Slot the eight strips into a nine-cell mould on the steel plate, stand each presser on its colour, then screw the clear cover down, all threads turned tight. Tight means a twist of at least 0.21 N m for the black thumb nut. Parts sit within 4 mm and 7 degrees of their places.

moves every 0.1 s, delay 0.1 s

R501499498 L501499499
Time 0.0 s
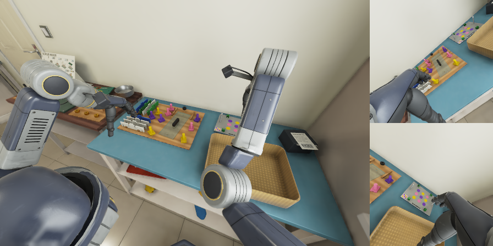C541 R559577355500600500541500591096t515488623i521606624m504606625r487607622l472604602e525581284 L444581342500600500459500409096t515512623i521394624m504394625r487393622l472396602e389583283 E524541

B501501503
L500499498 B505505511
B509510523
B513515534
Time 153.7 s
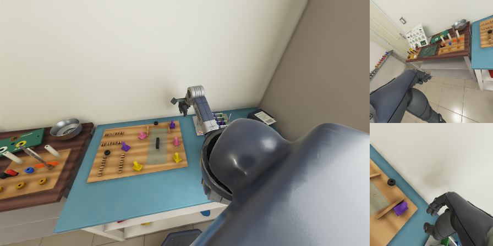C544 R496635411500600500463500593022t515528624i523565626m507566625r490541566l479540559e536619324 L376580201500600500579500438096t515512623i521394624m504394625r487393622l472396602e419582134 E448544

R465516496500506500500
R478517497500504500500
R491515498
R498508499
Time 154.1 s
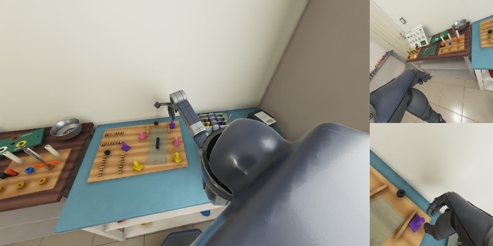C544 R480642409500600500471500596022t515528624i523565626m507566625r490541566l478539560e529619324 L376580201501600500579500438096t515512623i521394624m504394625r487393622l472396602e420582134 E448544

hold
hold
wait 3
R502500500
hold
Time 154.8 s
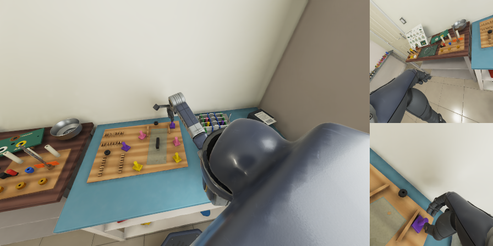C544 R479644409500600500471500596022t515528624i523565626m507566625r490541566l478539560e528620324 L376580201501600500579500438096t515512623i521394624m504394625r487393622l472396602e420582134 E448544

hold
R501499500
hold
R501500500
R501504499
R501508499
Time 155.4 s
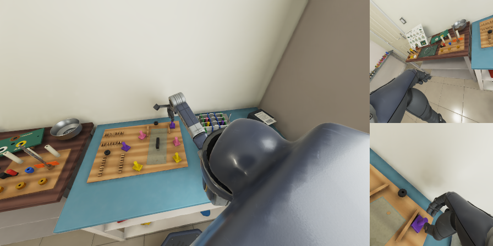C544 R480644410500600500471500596022t515528624i523565626m507566625r490541566l478539560e528620324 L376580201500600500579500438096t515512623i521394624m504394625r487393622l472396602e420582134 E448544

R502509499
R501508499t500503500i500495500m500496500
R501507500t500504500i500494500m500495500
R500507500t500504500i500494500m500495500
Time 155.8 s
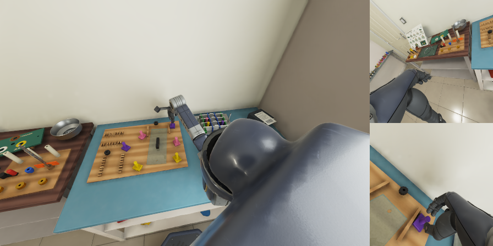C544 R480648409500600500471500596021t515529624i523564626m507565625r490541566l478539560e528621322 L376580201500600500579500438096t515512623i521394624m504394625r487393622l472396602e420582134 E448544

R501504499t500504500i500494500m500495500
R501501499t500504500i500494500m500495500
Rt500499500m500494500
Rt500502499i500497499m500499499
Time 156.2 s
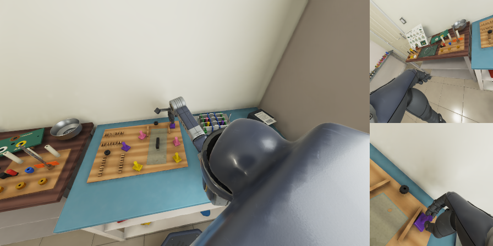C544 R480650409500600500471500596010t515532624i524557626m507559626r490541566l478539560e528622322 L376580201500600500579500438096t515512623i521394624m504394625r487393622l472396602e420582134 E448544

Rt501508498i499497498m499498498r500500499l501501498 L501499500
R500495500t501514496i499496498m499497498r500500497e503494502 L501494500e499495500
R500487500i499495498m499496498l501500497e503486502 L501487499e499487500
R501481500i499493498m500495498r500500497l501500497e501481501 L501482499e500483500
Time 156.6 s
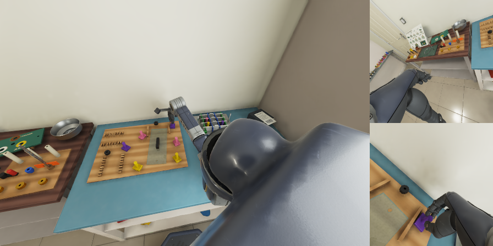C544 R480650409500600500471500596008t515533624i524556626m506558625r490541565l479540558e529621322 L376579201501600500579500438096t515512623i521394624m504394625r487393622l472396602e419582134 E448544

R501482499r500500497e500482500 L501483499e500484501
R501489499r500500497l500500498e500489500 L501490499e500490501
Rr500500497l500500498
hold
